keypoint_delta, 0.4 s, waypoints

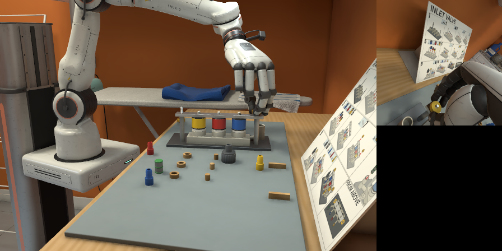R 186 199 922, 4 99 -10, 34 -10 -94, 20, tips 21 43 176, 34 85 178, 9 84 177, -14 57 92, -30 56 82. Base. Camera 320, 0 26 97, 100 1 0

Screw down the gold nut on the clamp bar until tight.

R503500500506498485486501512t503527492i498485495m500488495r500500494l501501495
